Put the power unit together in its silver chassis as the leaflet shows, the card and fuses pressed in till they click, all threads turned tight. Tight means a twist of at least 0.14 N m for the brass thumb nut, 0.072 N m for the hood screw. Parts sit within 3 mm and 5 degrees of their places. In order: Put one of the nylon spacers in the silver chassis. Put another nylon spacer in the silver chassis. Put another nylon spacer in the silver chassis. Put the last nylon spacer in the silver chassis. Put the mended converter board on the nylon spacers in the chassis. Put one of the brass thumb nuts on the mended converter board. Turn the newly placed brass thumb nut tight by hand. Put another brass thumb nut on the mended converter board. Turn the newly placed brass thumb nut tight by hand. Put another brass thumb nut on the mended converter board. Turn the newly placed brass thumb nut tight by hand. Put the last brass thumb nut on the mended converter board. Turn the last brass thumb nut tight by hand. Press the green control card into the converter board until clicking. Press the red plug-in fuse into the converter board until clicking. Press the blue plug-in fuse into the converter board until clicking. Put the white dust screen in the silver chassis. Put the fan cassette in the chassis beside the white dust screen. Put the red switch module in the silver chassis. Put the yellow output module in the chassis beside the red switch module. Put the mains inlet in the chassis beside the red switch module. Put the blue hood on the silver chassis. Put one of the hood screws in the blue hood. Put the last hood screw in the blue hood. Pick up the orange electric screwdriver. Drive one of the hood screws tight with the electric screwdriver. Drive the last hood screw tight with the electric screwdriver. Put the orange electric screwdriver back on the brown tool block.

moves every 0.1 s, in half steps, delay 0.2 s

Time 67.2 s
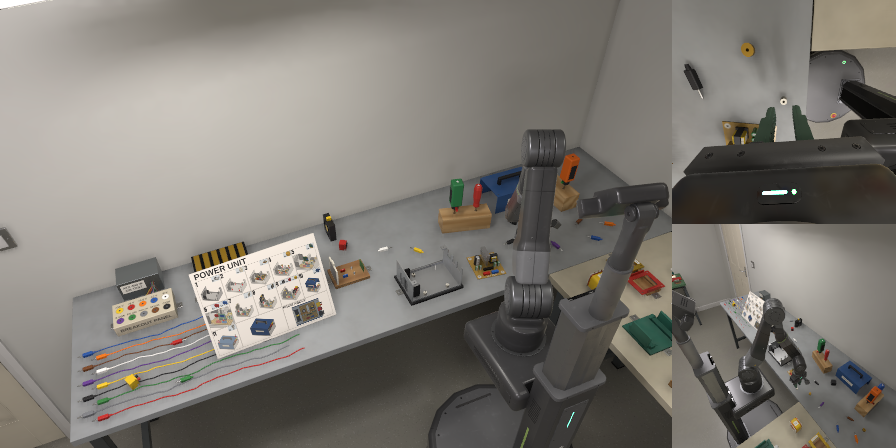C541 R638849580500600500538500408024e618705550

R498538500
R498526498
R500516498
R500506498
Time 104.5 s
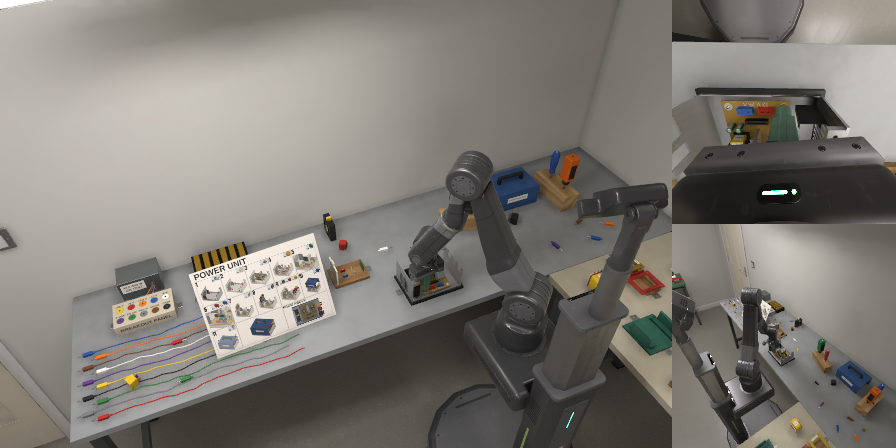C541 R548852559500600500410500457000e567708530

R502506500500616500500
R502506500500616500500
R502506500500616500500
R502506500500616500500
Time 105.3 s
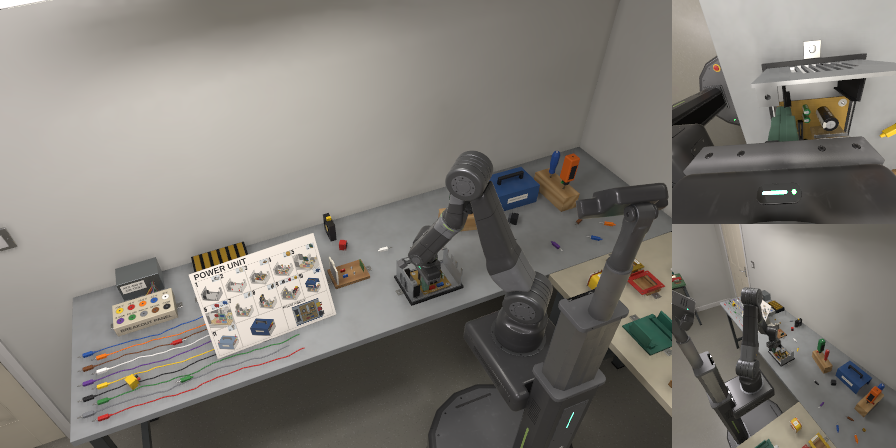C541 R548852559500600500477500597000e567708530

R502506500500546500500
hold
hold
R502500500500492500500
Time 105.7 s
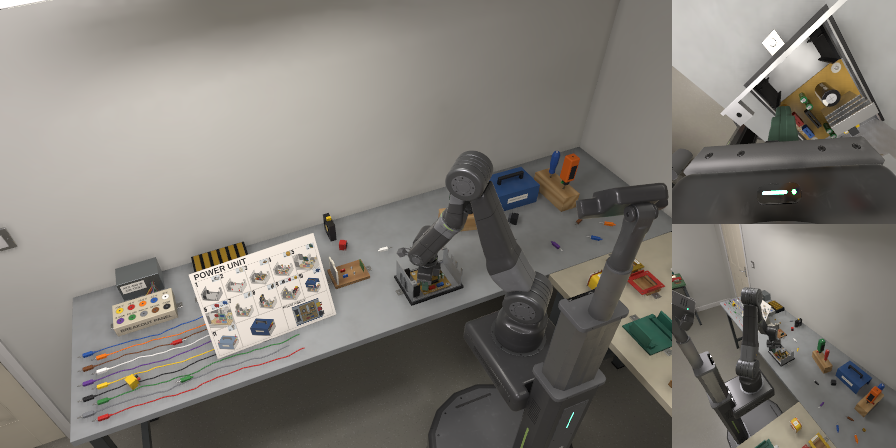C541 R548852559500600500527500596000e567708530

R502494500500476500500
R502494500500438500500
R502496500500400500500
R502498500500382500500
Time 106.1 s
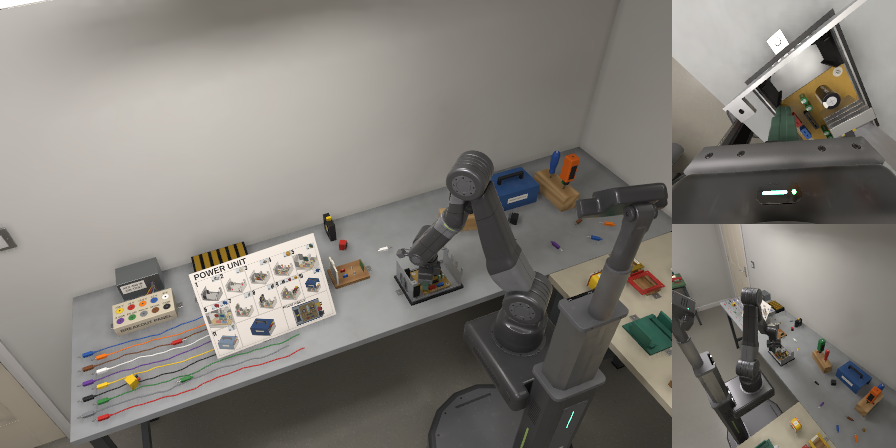C541 R548852559500600500514500599000e568708530

R500500500500380500500
R500500498500380500500
R502500498500380500500
R502498500500378500500
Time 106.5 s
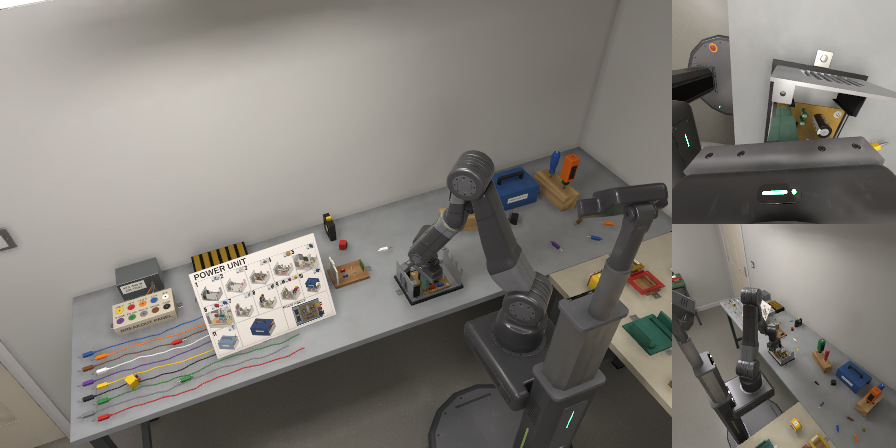C541 R547852559500600500435500576000e568708530

R502498500500378500500
R502500500500380500500
R502500500500380500500
R502500500498380500500
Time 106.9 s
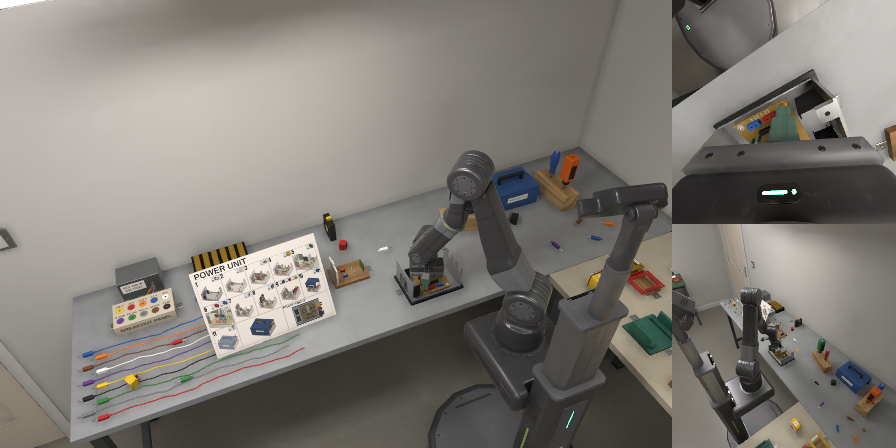C541 R547852559500600500400500497000e568708529

R502498500498378500500
R502500500500378500500
R502500498500380500500
R502500498500380500500
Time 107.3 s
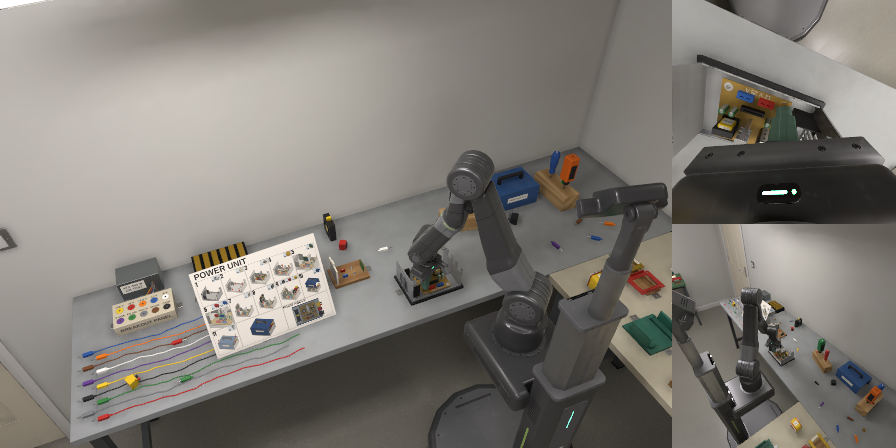C541 R548852559500600499439500421000e568708530

R500498500500378500500
R500498500500378500500
R502500500500380500500
R502500500500380502500
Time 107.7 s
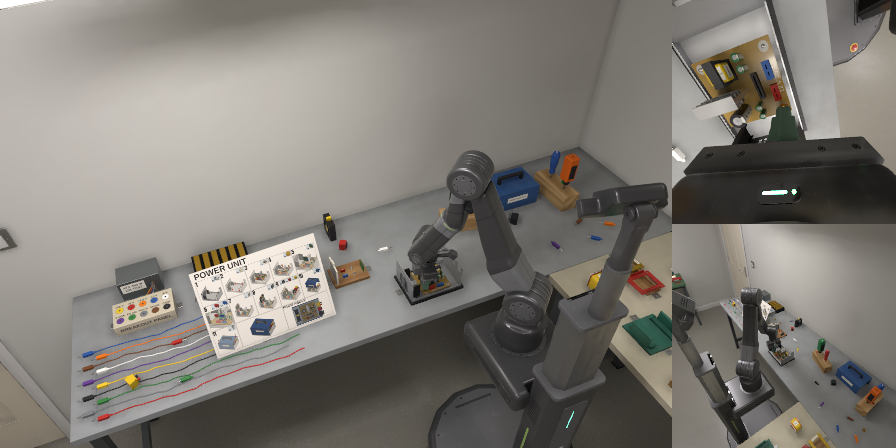C541 R547852559501600500524500403000e568708530

R502500500500380502500
R502498498500380500500
R502498498500378500500
R502500500500378500500
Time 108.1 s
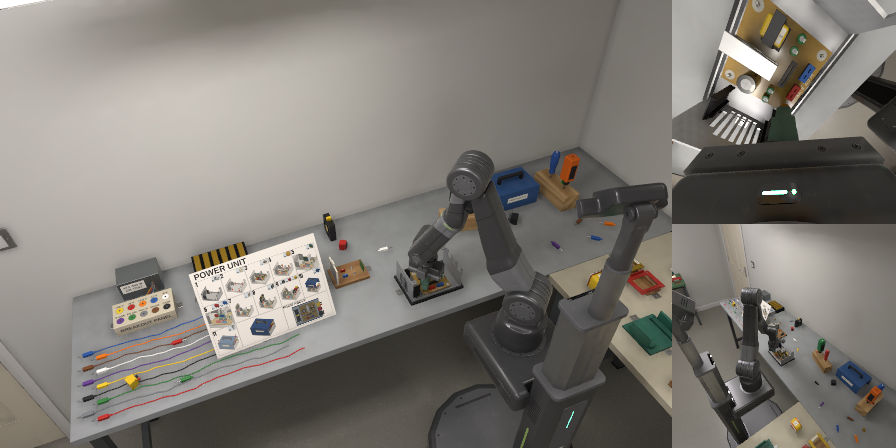C541 R548852559500600500590500456000e568708530

R502500500500380500500
R502502500500380500500
R502502500500388502500
R502504500
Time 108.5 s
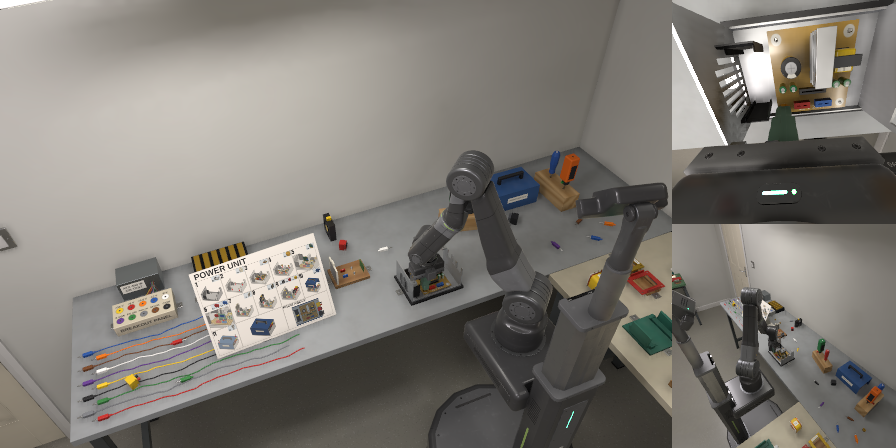C541 R548852559501600500590500543000e568708530

R502506498500498500500
R500506498500558500500
R500504498500600500500
R500504500500618500500
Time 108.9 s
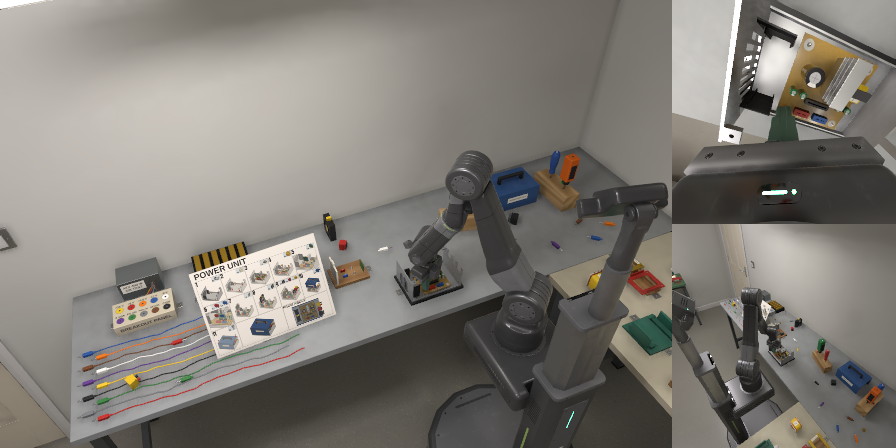C541 R548852559500600500574500567000e567708530

R500504500500622500500
R500504500500624500500
R500504500500624500500
R500504500500624500500
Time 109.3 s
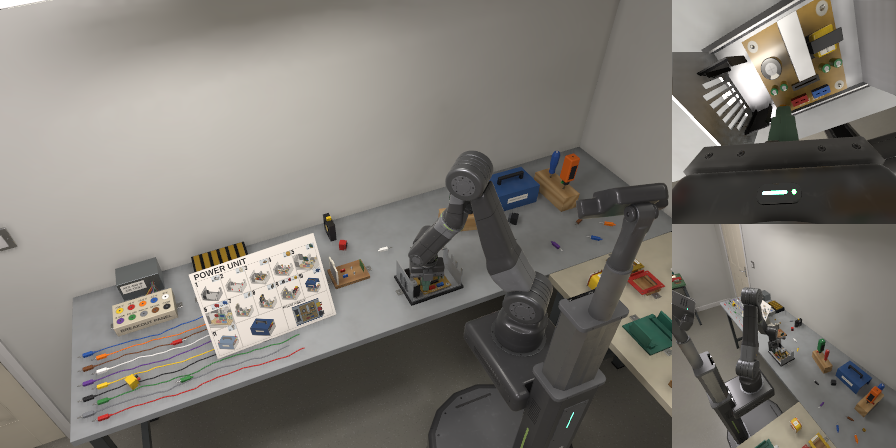C541 R548852559500600500600500501000e567708530

R500504500500624500500
R500504502500624500500
R500504502500622500500
R500504502500622500500
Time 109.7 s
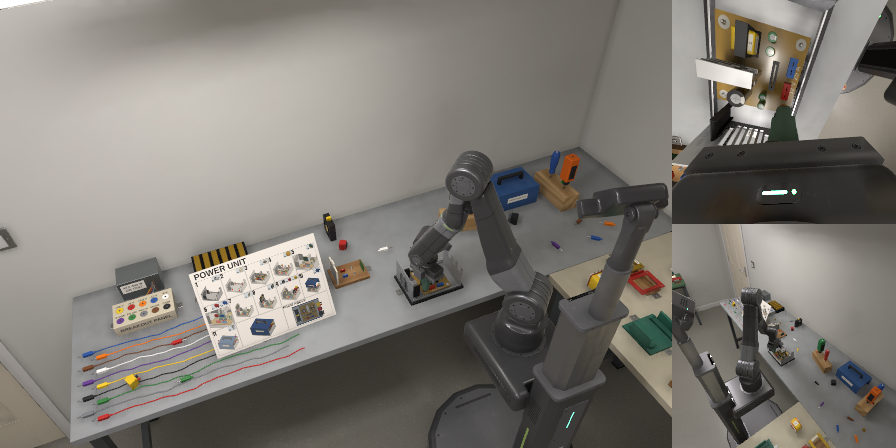C541 R548852559500600500554500416000e567708530

R500504502500624500500
R500504502500624500500
R502504502500624500500
R502504502500622500500
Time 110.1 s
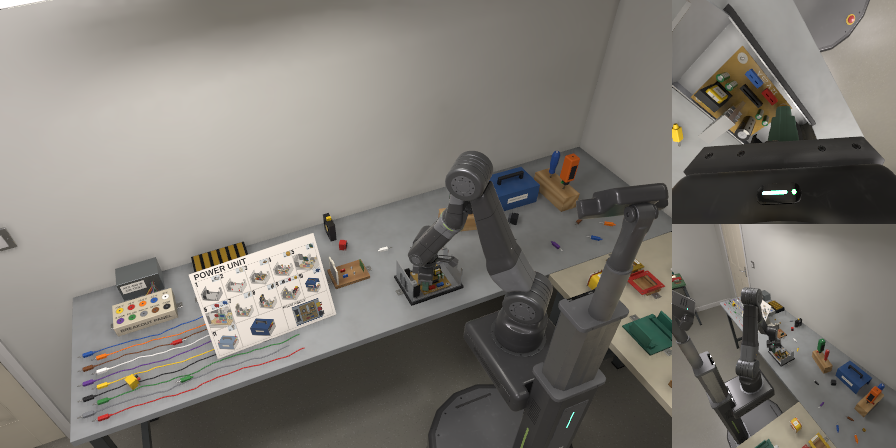C541 R548852559500600500469500405000e567708530

R502504502500622500500
R502504502500624500500
R502504502500624500500
R502504502500624500500
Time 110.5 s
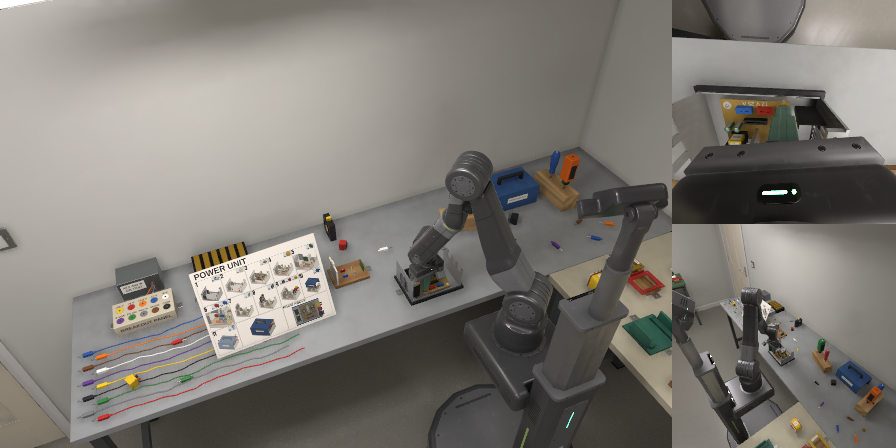C541 R547852559500600500407500464000e567708530

R502504502500622500500
R504504500500622500500
R504504500500624500500
R504504500500624500500
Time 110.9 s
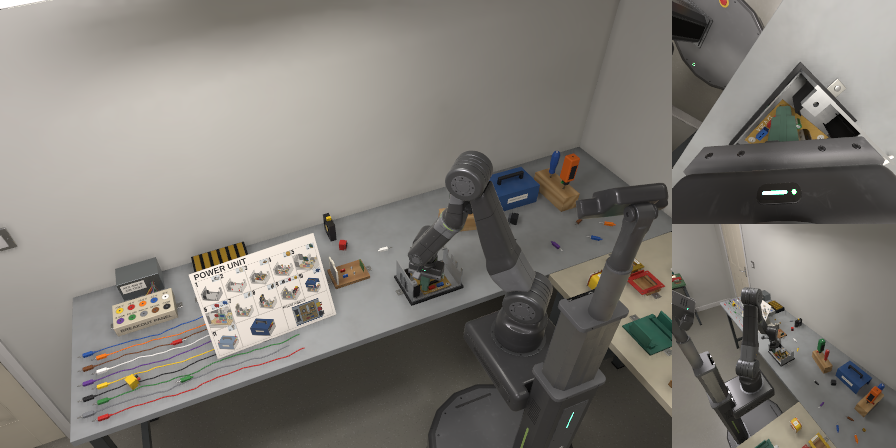C541 R547852559500600500413500549000e567708530

R502504500500622500500
R502504500500622500500
R502504500500616500500
R502504498500574500500
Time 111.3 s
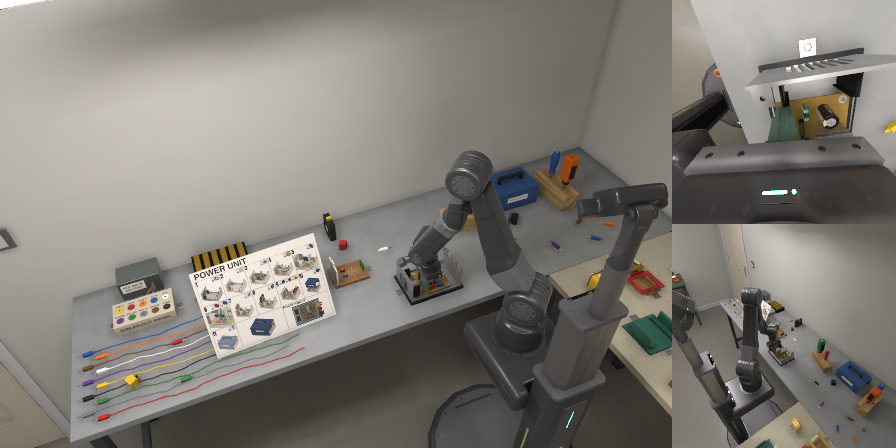C541 R547853559500600500484500599000e567708530

R502504498500530500500
hold
hold
R502500498500492500500
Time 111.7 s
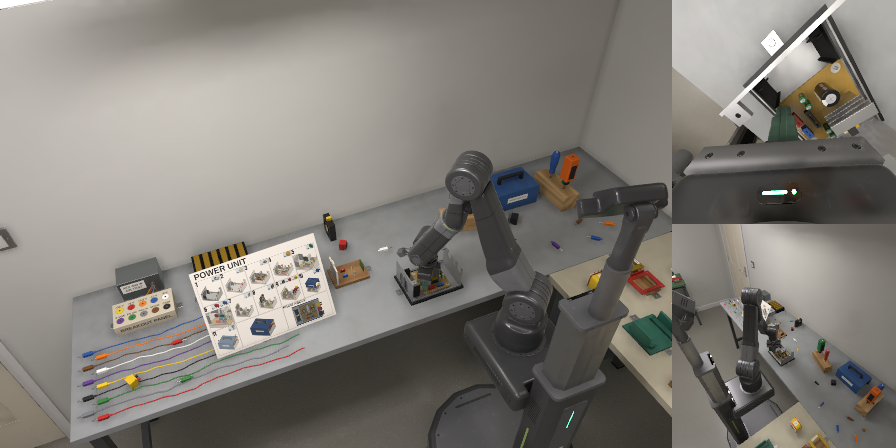C541 R548853559500600500527500596000e567708530

R502494498500474500500
R502494500500438500500
R502496500500402500500
R500500500500384500500
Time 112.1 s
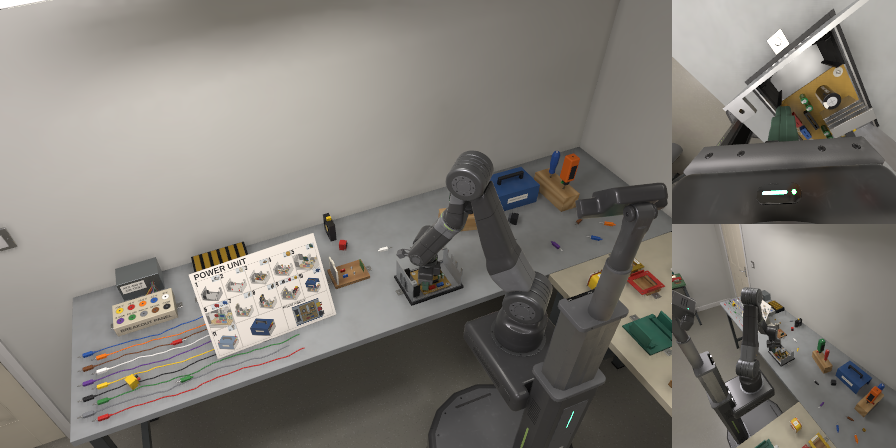C541 R548852559500600500513500599000e567708530

R500500500500380500500
R502498500500378500500
R502498500500378500500
R502500498500380500500
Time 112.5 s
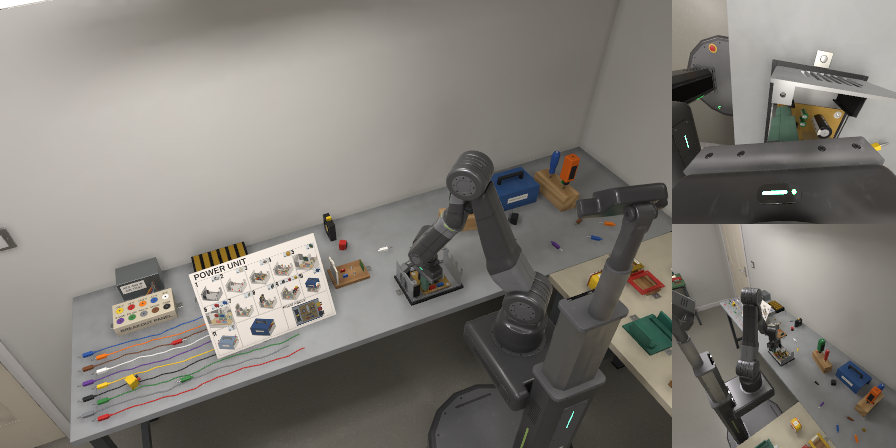C541 R547852559500600500435500576000e568708530

R502500498500380500500
R502500500500378500500
R502498500500378500500
R502500500500380500500
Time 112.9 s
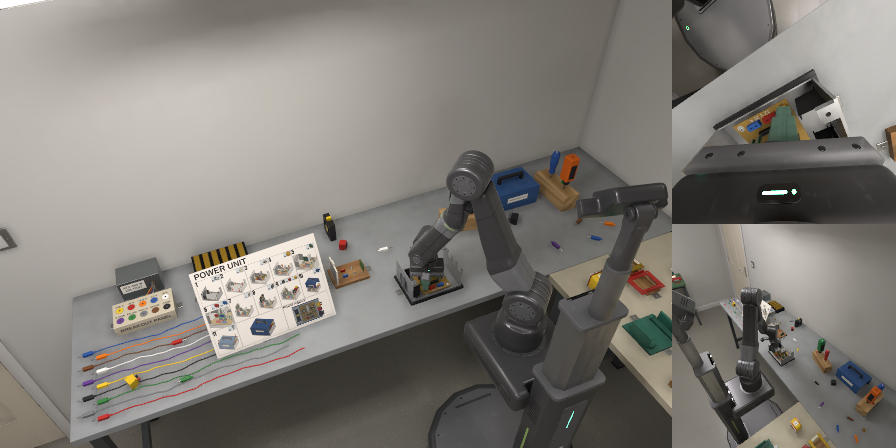C541 R548852559500600500400500497000e568708530

R502500498500380500500
R502500500500380500500
R500498500500378500500
R500498500500378500500
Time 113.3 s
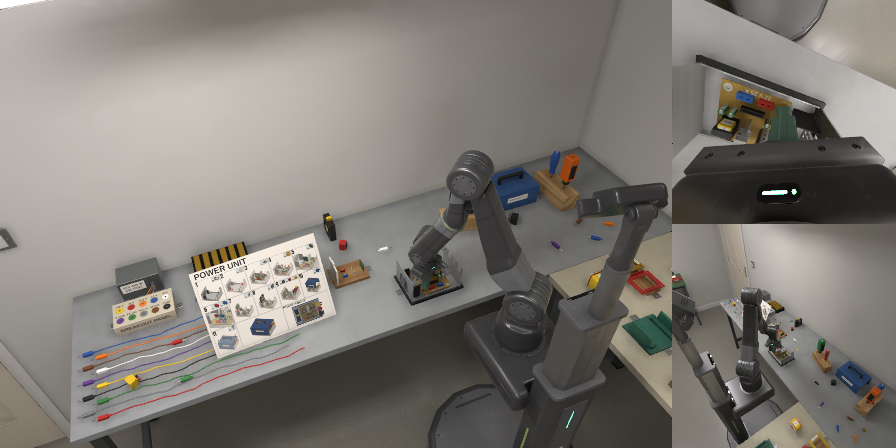C541 R548852559500600500439500421000e568708530

R502500498500380500500
R502500500500380500500
R502500500500378500500
R502498500500378500500
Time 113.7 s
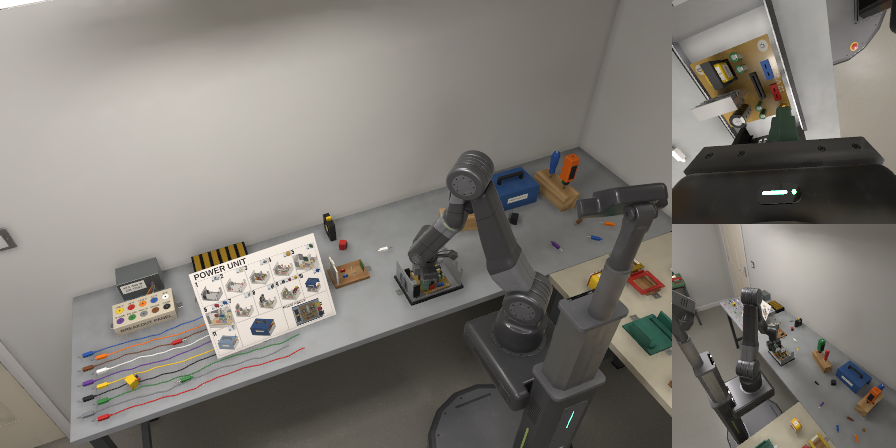C541 R547852559500600500512500401000e568708530

R502498498500380500500
R502498500502380500500
R502500500500380500500
R502500500500380500500
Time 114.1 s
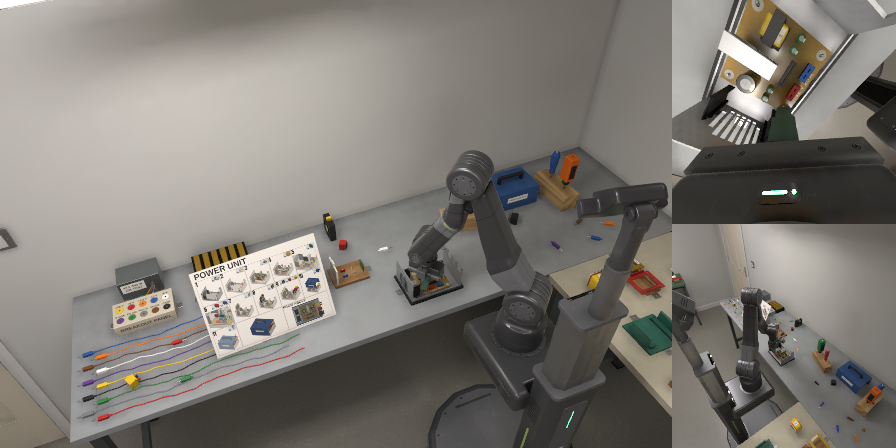C541 R548852559500600500590499457000e568708530

R502500500500378502500
R502500498500378502500
R502502498500390500500
R500506500500438500500
